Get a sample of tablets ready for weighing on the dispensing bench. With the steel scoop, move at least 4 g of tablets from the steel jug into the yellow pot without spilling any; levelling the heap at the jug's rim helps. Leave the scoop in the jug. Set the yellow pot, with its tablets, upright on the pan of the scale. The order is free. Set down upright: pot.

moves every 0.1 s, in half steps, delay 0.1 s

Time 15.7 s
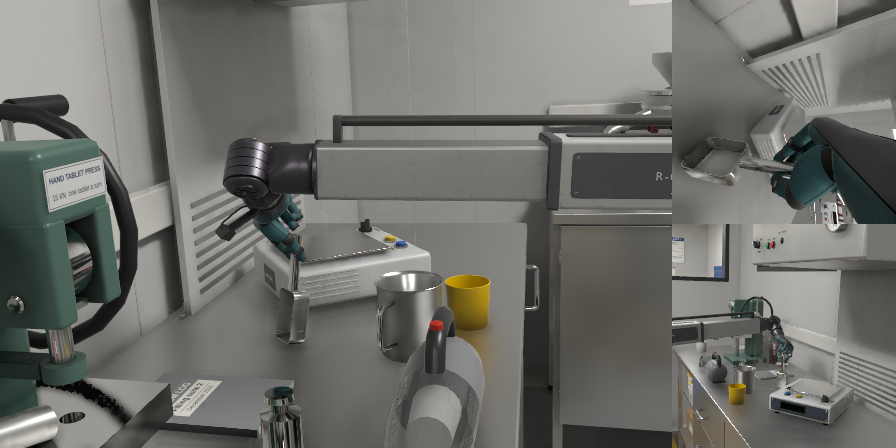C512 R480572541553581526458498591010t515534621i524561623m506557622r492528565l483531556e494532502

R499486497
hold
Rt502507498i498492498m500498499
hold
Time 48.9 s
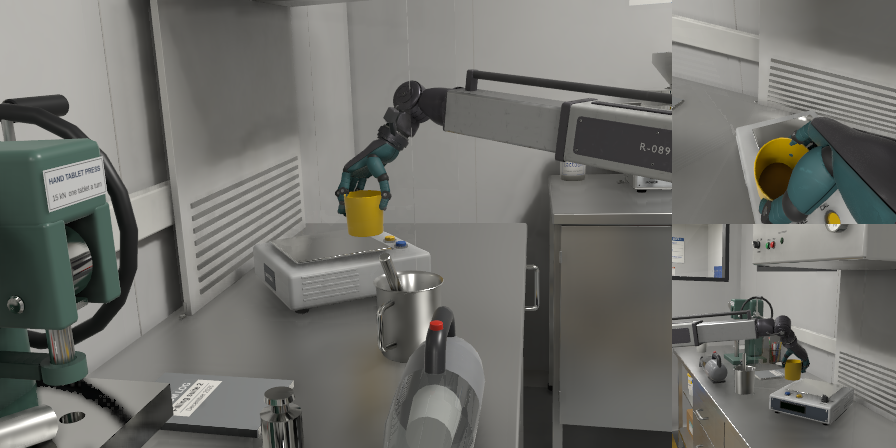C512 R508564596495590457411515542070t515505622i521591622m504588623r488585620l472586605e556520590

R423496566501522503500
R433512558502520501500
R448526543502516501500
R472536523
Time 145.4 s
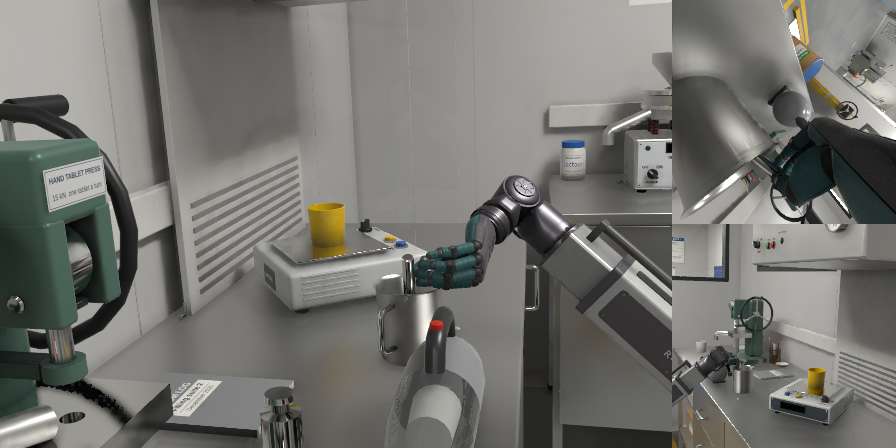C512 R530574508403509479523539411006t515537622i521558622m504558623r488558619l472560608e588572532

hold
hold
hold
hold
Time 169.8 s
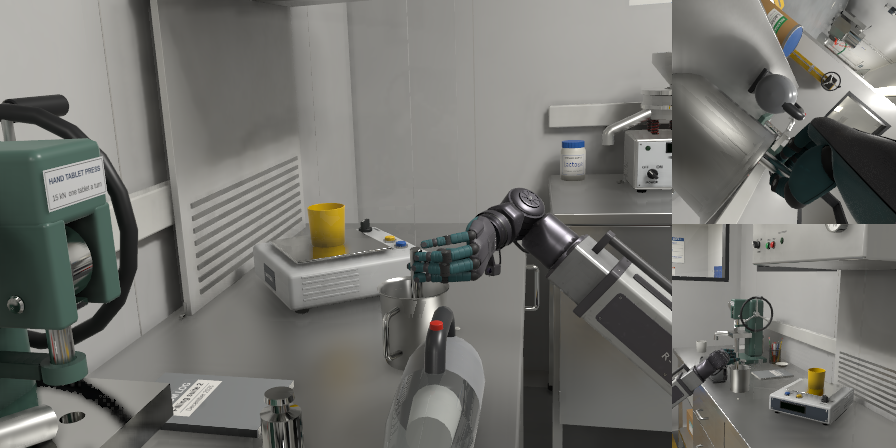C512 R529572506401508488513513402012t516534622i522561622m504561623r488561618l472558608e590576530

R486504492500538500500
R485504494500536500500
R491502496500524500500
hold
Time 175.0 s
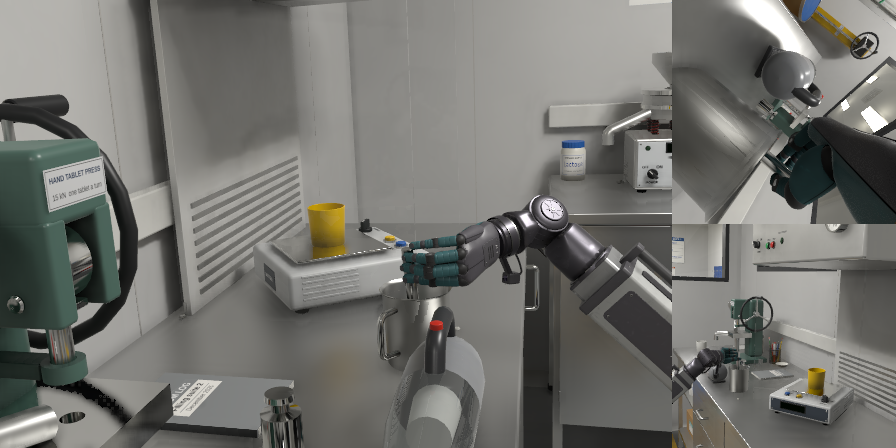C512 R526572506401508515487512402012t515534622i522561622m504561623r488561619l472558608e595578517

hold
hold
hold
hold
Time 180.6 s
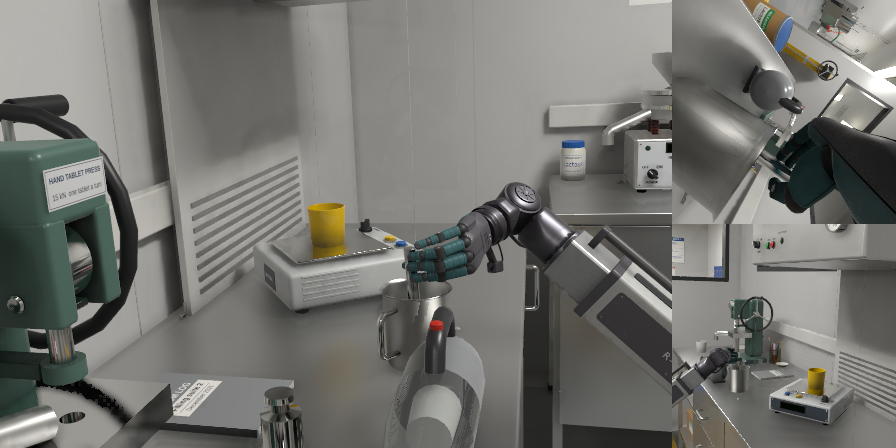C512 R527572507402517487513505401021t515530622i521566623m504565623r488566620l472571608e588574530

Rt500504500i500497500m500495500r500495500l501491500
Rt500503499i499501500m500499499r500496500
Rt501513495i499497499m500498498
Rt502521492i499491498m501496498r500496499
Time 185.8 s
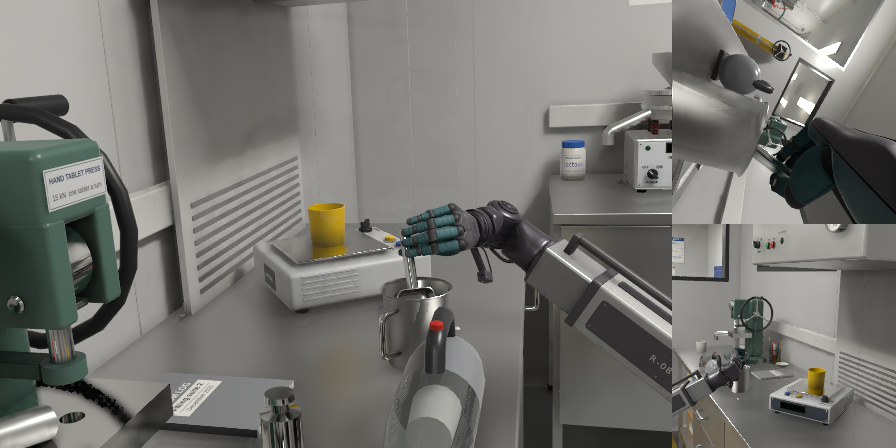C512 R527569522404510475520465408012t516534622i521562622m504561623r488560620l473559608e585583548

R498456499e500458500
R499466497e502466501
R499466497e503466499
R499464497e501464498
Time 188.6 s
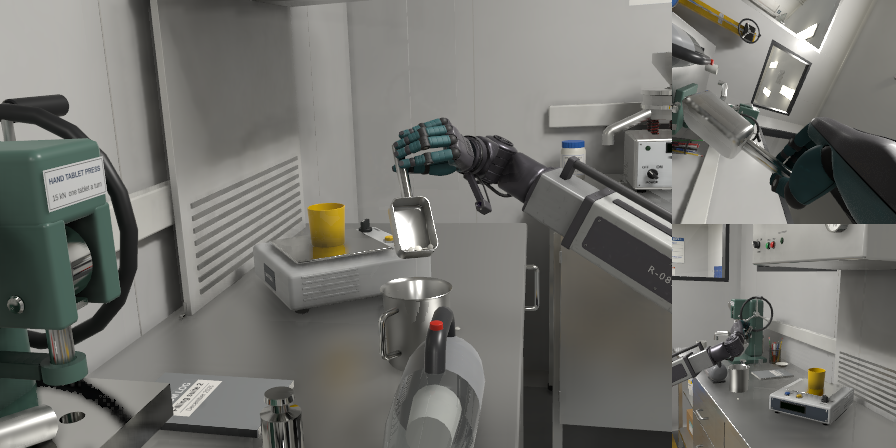C512 R526536528404509473518446418012t516534622i521562622m504561623r488560620l473559608e585552551

R493538525464502493500
R494540524465502491500
R494538519469500491500
R495524511482500496500
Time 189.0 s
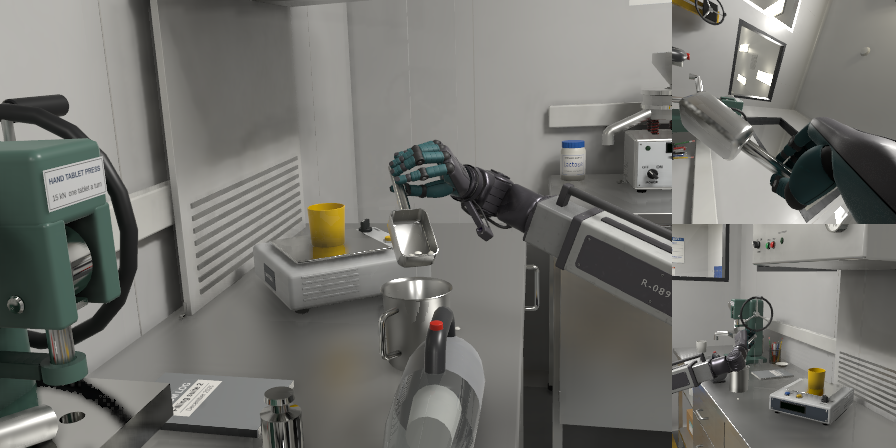C512 R525544534404507471514426434012t515534621i521561622m504561623r488560620l473559608e585566553

hold
hold
R499498497501500498500
hold
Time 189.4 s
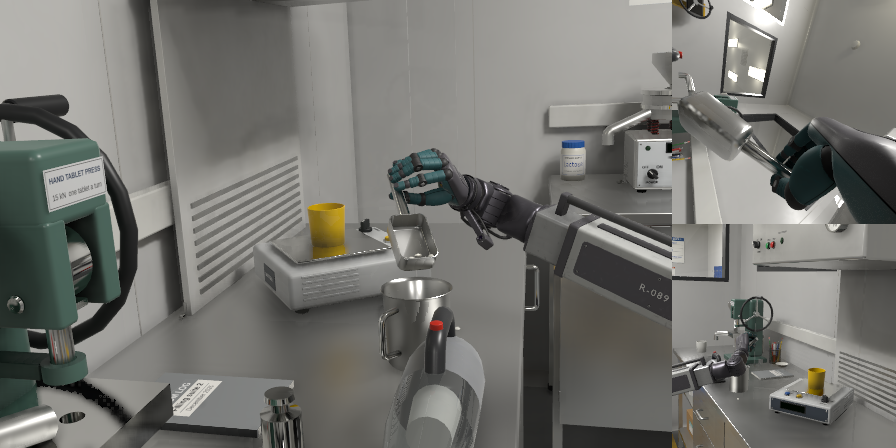C512 R524546535404506471514423438012t515534621i521561622m504561623r488560620l473559608e585570554

hold
hold
hold
hold
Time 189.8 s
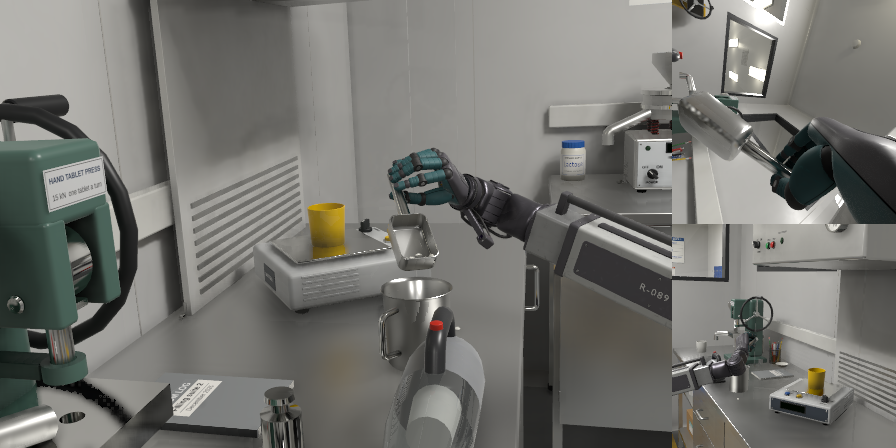C512 R524546535405507471513423438012t515534621i521561622m504561623r488560620l473559608e585570554

R500544500498504499500
R501586503496508498500
R502596501496506498500
R499576497499502497500
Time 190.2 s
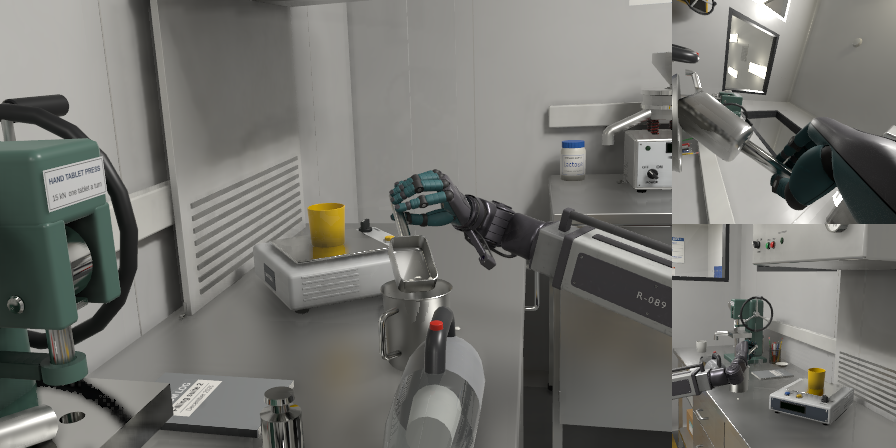C512 R525555536404507474511422438012t515534621i521561622m504561623r488560620l473559608e587577552

R499528497t501521492i499491498r500493497
R498488499
R498496499
R498518499
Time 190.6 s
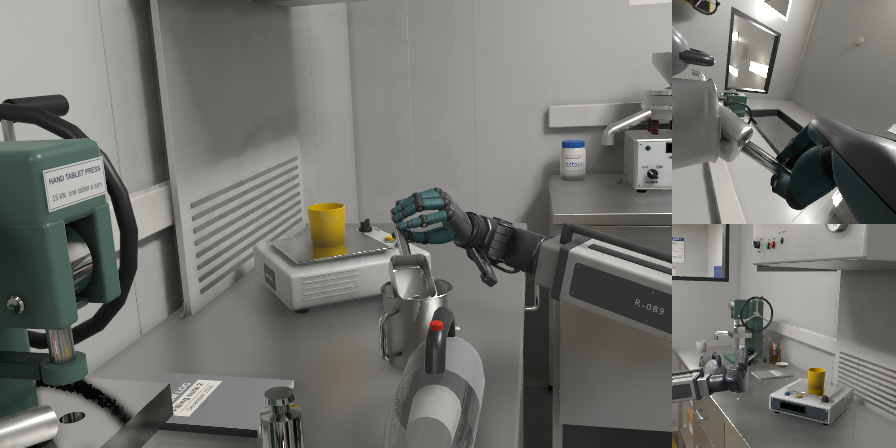C512 R525563536404507475510422439012t514533622i520561622m504561623r488560619l473559608e587584552

R499500497
R499468497
R497468497
hold
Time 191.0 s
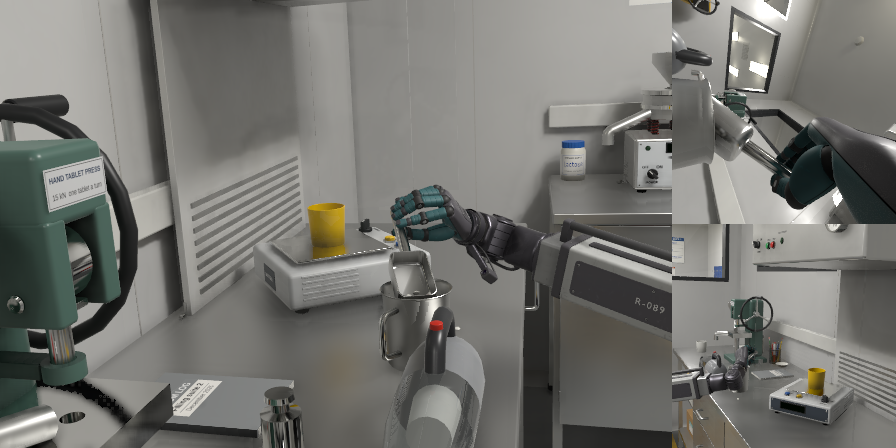C512 R525561536404508475510422439012t514534622i520561622m504560623r487559619l473559608e587582552

hold
hold
hold
hold
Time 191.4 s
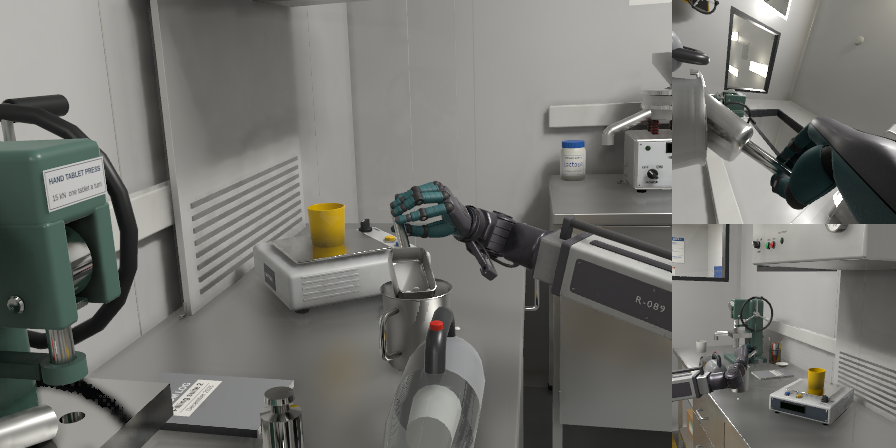C512 R525560536404508475510422439012t514534622i520561622m504560623r487559619l473559608e587581552

hold
R497528501495500496500
R495548502492498492500
R496520500493498495500
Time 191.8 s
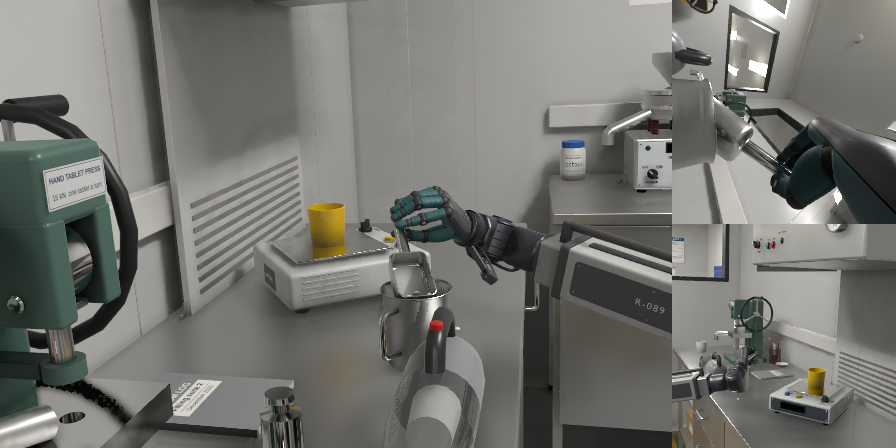C512 R525564536404509474509420440012t514533622i520561622m504560623r487559619l473559608e587583552

R498486499
R499498497
R499520497
R499498497t503520492r501495498
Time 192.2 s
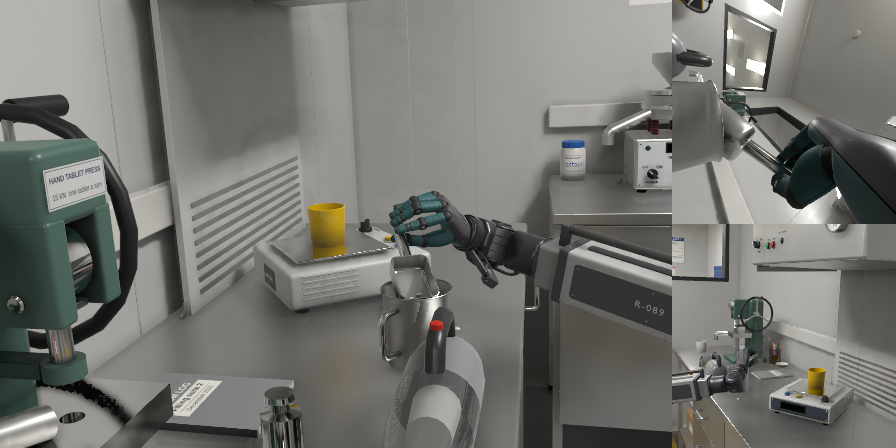C512 R524565536404510473508419442012t514534622i520561622m504561623r487560619l473559608e587585552

R499466497
R499464497
R498484499
hold
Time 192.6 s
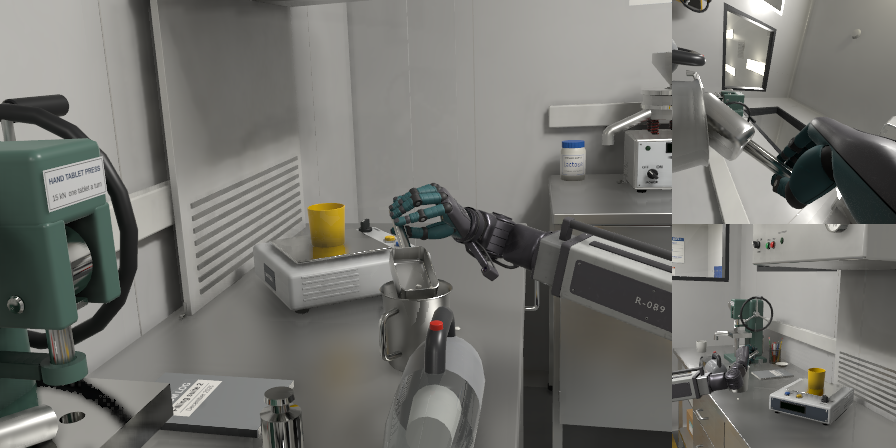C512 R524561536404510473508419442012t514534622i520561623m504561623r488560619l473559608e587582552

hold
Rt504520491r500496498
hold
hold
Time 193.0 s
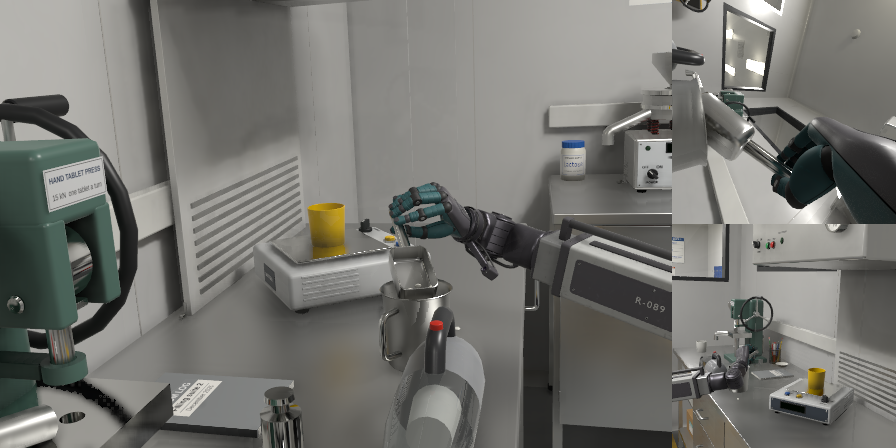C512 R524561536404510473508419442012t514534622i520561623m504561623r488560619l473559608e587582552

hold
hold
hold
R499496497
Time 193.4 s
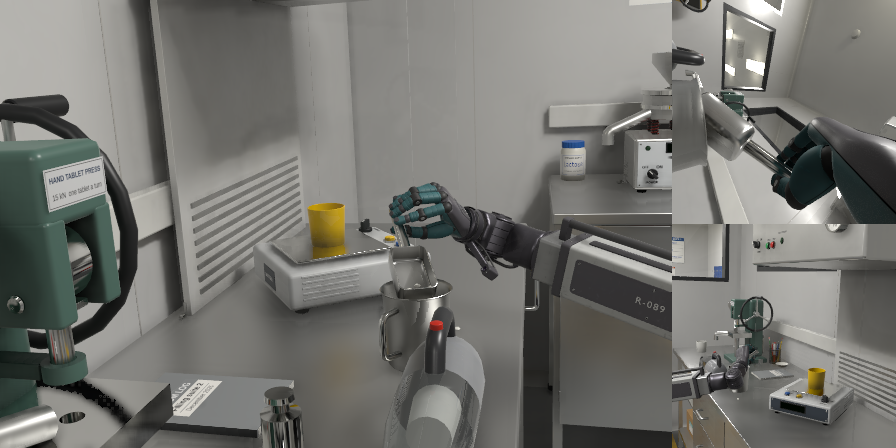C512 R524561536404510473508419442012t514534621i520561623m504561623r488560619l473559608e587582552

R502476496502500501500
R502456496t505520492r501497499
R505444493497498501500
R511442490493498501500
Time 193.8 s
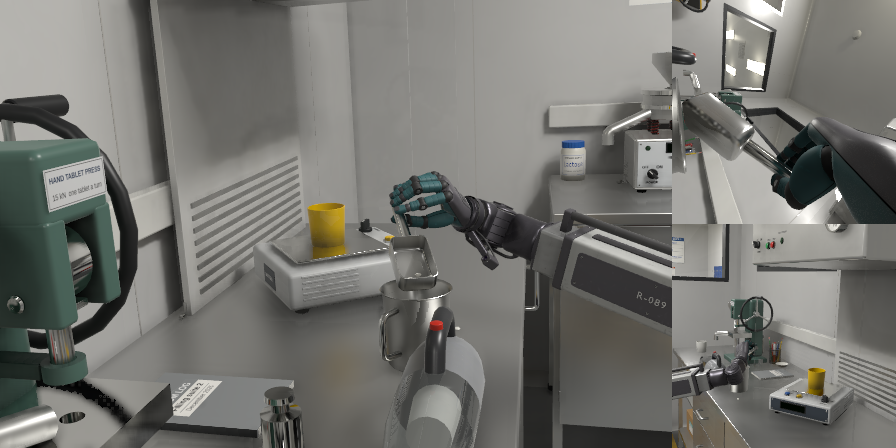C512 R525555536404510473508420441012t515534621i520561623m504561623r488560619l473559608e587578552

R533444484490496502500
R557448486489496504500
R567454508491498505500
R565464535493502506500
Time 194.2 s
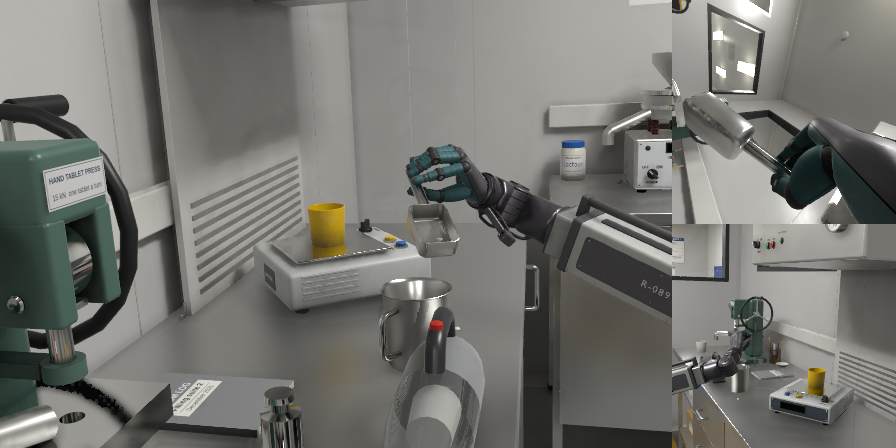C512 R534543534405506471511416446012t515534621i520561623m504561623r489560619l473559608e593570550

R555476559496508505500
R545484572498514504500
R536492577498518504500
R531496577497518503500
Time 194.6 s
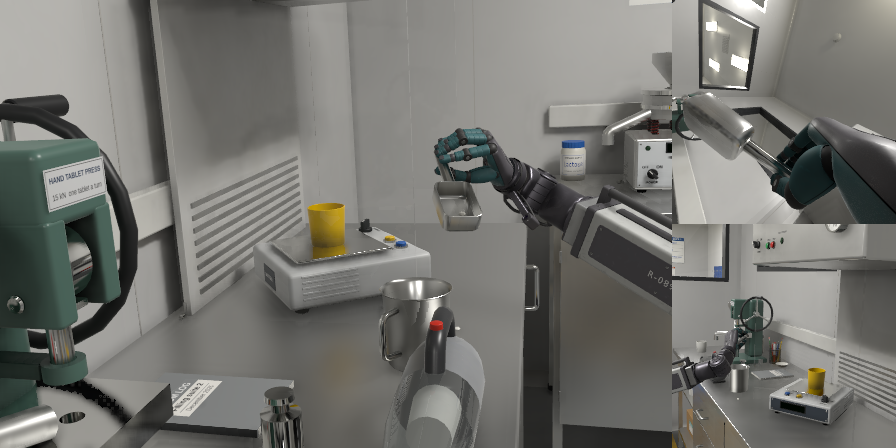C512 R545538547403503477510416447012t515534621i520561623m504561623r489560619l473559608e604567556

R529500578497520503500r500498499
R526500579497522501500
R522500580499522502500
R519500581499522502500
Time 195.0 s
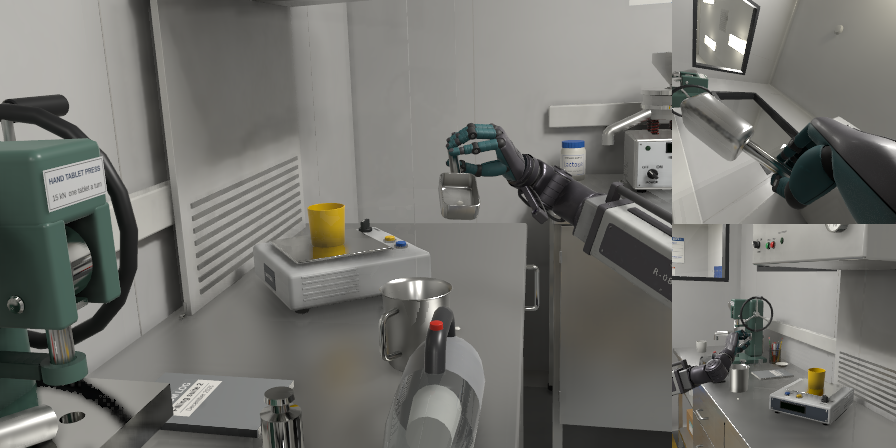C512 R552538564400501491503415448012t515534621i521561622m504561623r488561619l473559608e611568565

R515502579497524503500
R509502578497526503500
R499502576497526503500
R493502576498528504500
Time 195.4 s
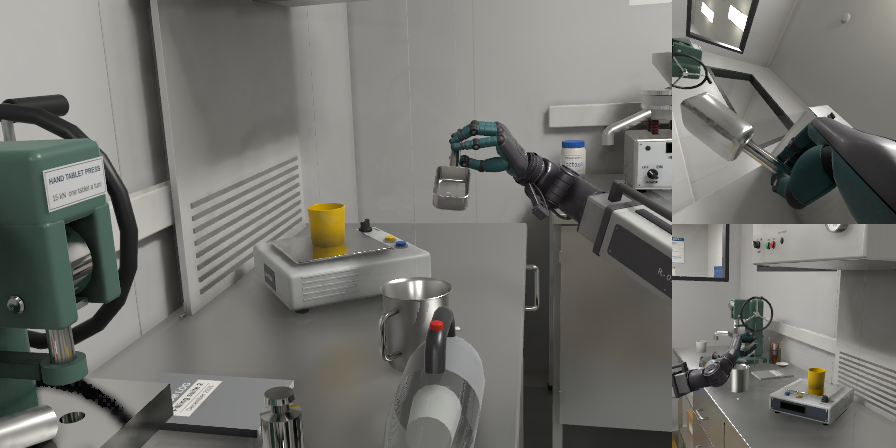C512 R555538582400499508497414449012t515534621i521561622m504561623r488561619l473559608e616569573

R485502574498528504500
R479502572498528504500t505521492r500499500
R476502570497530503500
R474502569497530503500
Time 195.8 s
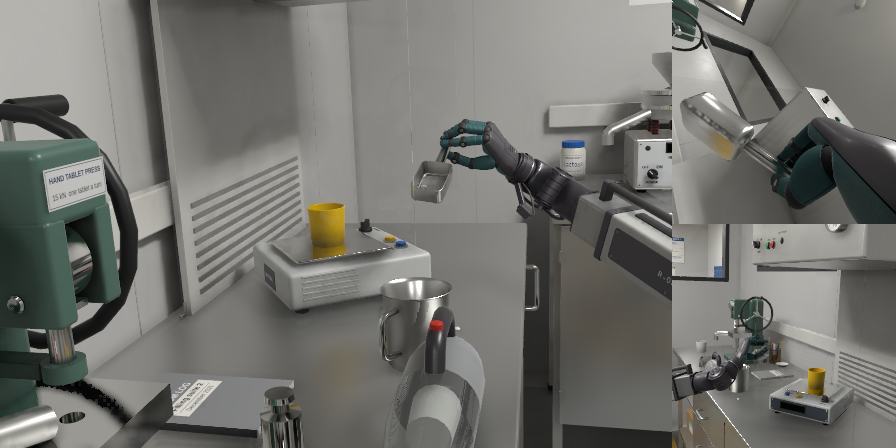C512 R552539598404497527489413452012t515534621i521561622m504561623r488561619l473559608e615570579

R473502567498528504500r500497499
R472502562499526502500
R476502549499522502500
R483500534497518501500
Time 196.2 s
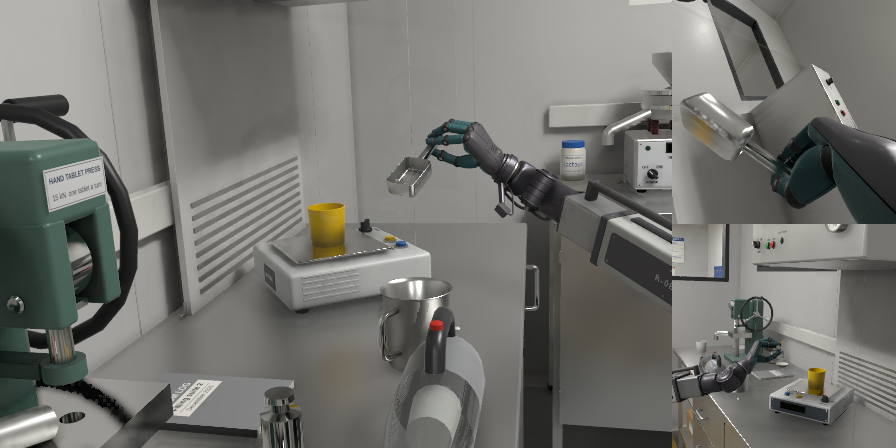C512 R547539613411495545482412456012t515534622i521561622m504561623r488561619l473559608e610571584

R490500517
R496498505500504500500
hold
hold
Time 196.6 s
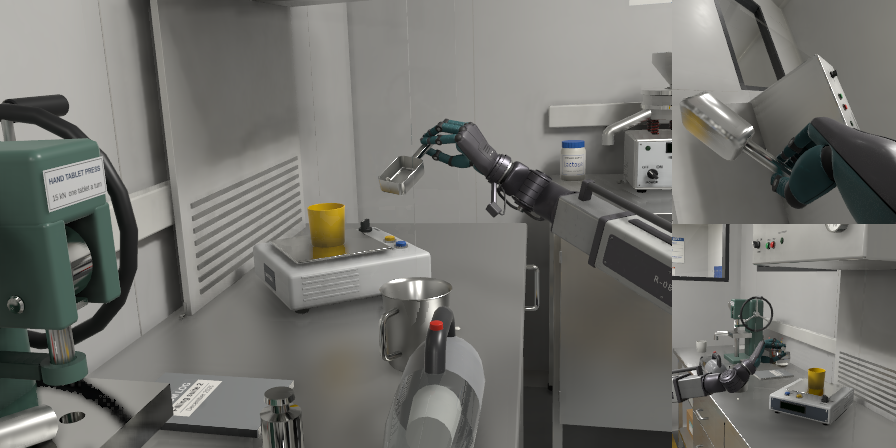C512 R545539617414495550480412457012t515534622i521561622m504561623r488561619l473559608e607571585

hold
Rt506521491i500490497m500494497r500498499
R500498496
hold
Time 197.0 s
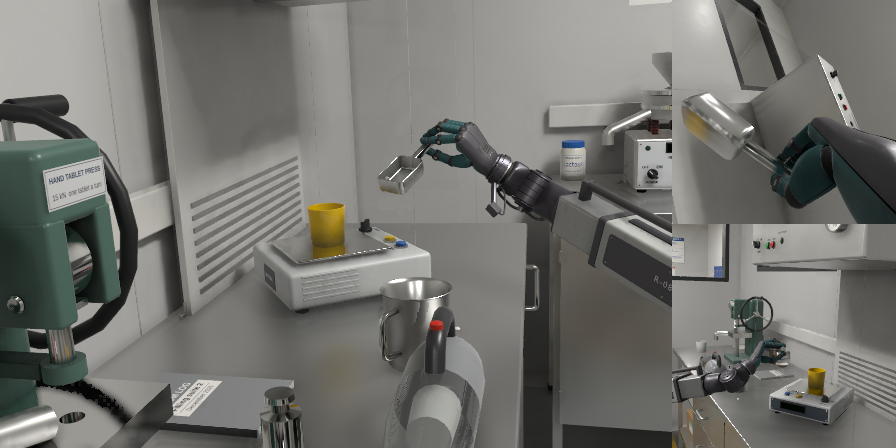C512 R545539617414495550480412457012t515535622i521562623m504561623r488561619l473559608e607571585

hold
Rt505520491r500499500
hold
hold
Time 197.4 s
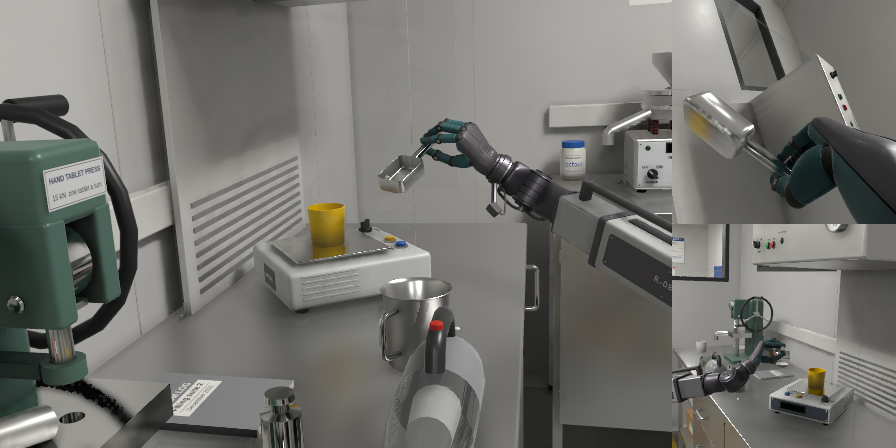C512 R545539617414495550480412457011t516535621i521562622m504561622r488561619l473559608e607571585

hold
hold
Rt504519492
hold
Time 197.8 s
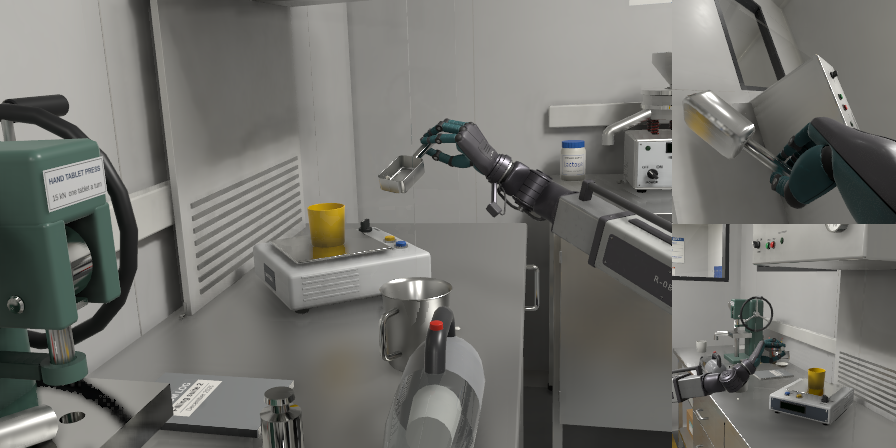C512 R545539617414495550480412457011t516535621i521562622m504561622r488561619l473559608e607571585

R489498504
R475498517
R459498528501500498500
R450500535
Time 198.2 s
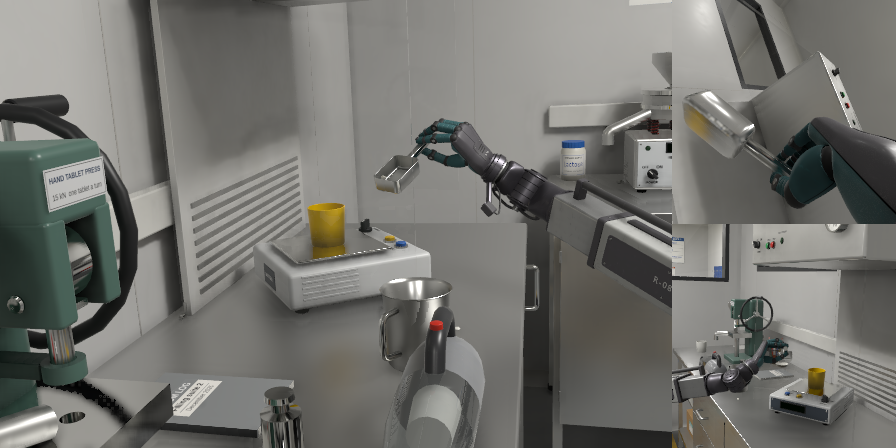C512 R542539619414495550480412457011t516535621i521562622m504561622r488561619l473559608e605571587

R440498541500500496500
R429498552501500494500
R420496557504500491500t503519492
R416494552507502490500
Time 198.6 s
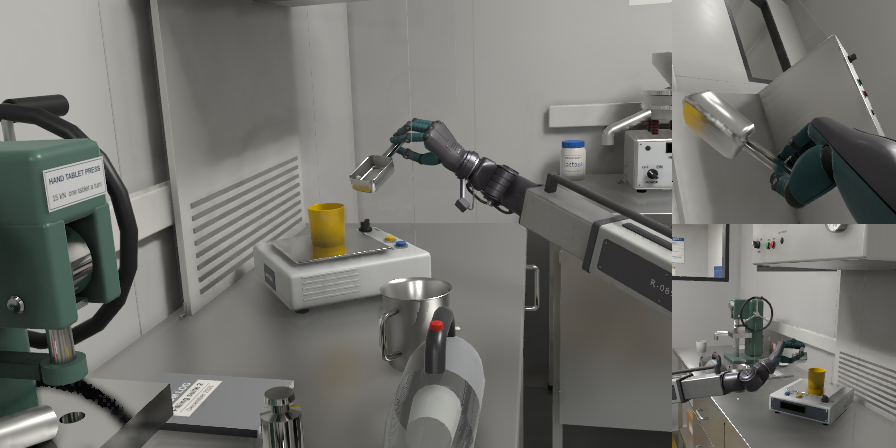C512 R531539628414498550477413457011t516535621i521562622m504561622r488561619l473559608e594569597

R425486541512502483500
R439478523519502478500
R455472504525500474500
R465470489527500473500
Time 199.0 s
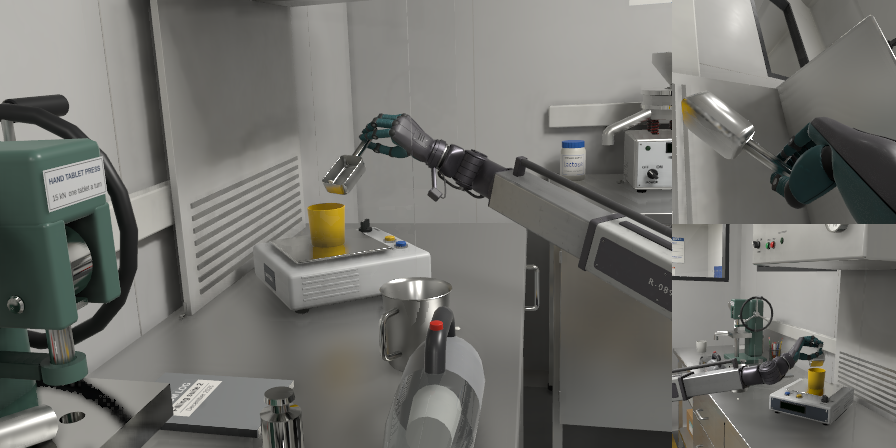C512 R514536638414504551465422448011t516535621i521562622m504561622r488561619l473559608e582562608

R474470480529500474500
R478470475530500476500
R479474473532498477500
R478476471532498477500
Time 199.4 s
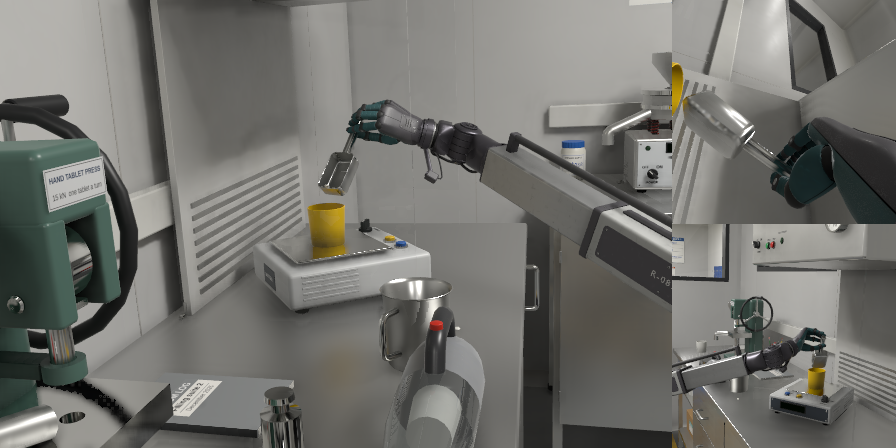C512 R508531634415509553452443433011t516535621i521562623m504561622r488561619l473559608e578549609

R477478468530498476500
R475480467530498476500
R476482465529496478500t502518492i499488497
R474486465531496479500
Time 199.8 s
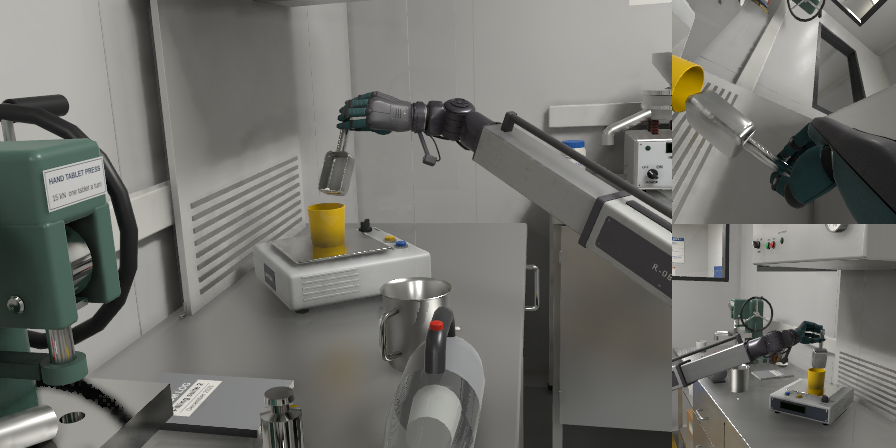C512 R504527629416511554446466423011t516536621i521562623m504561622r488561619l473559608e574538606

R474490465532496477500
R474492465532496477500
R477494468526496481500
R481496474519496487500
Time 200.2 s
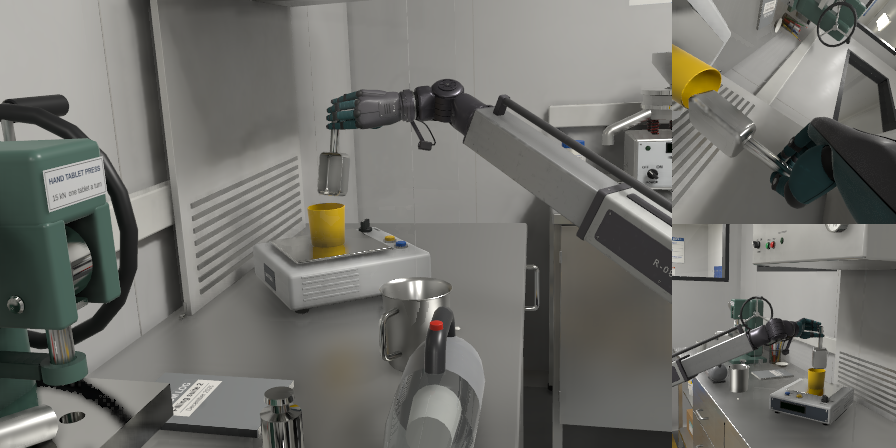C512 R498525621417512554445497416011t516536621i521563623m503561622r488561619l473559608e569529601

R487500481514496489500
R490498483513498490500t500518493
R493498486510498493500
hold
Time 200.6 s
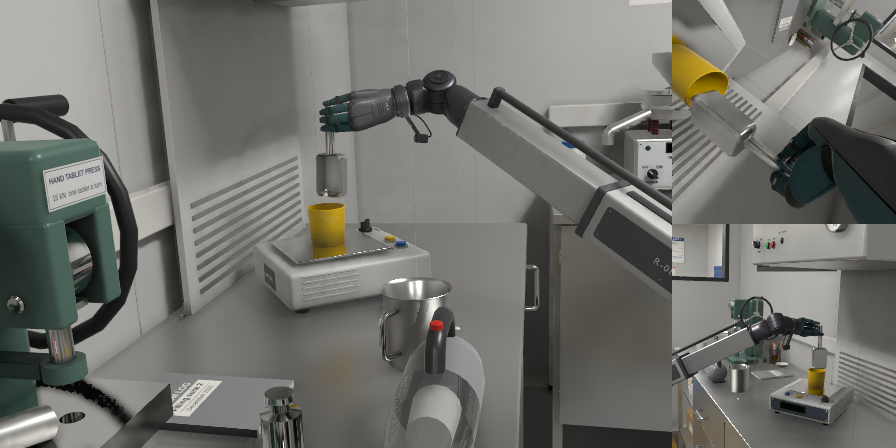C512 R495525618417513554447510416011t516536621i521563623m503561622r488561619l473559608e566524598

hold
R499498497
hold
hold
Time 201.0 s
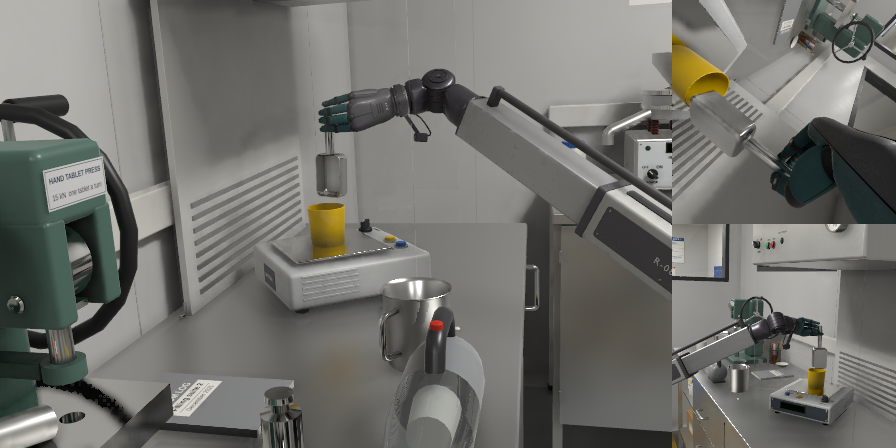C512 R495525617416513553448511415011t516536621i521563623m503561622r488561619l473559608e565524597

hold
hold
hold
R490500487508498492500
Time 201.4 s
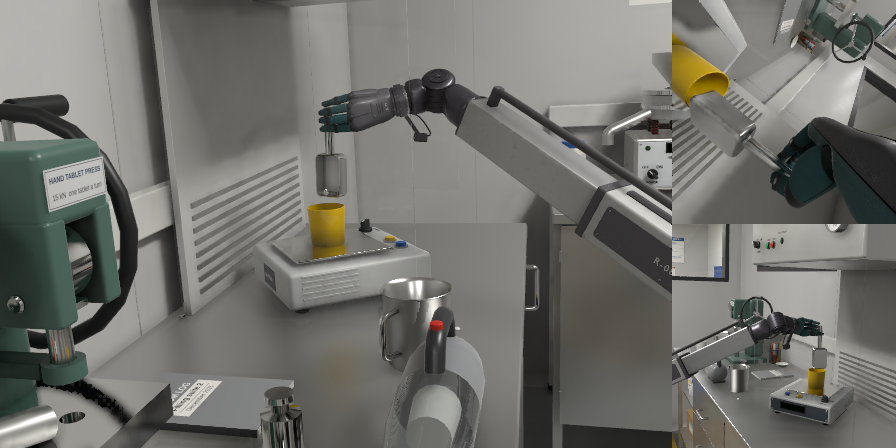C512 R495525617416513553448511415011t516536621i521563623m503561622r488561619l473559608e565524597

R481502474515498487500
R473504466521496483500
R473506462521496481500
R475506463523494482500t499517493i500486496m501494498r500499500
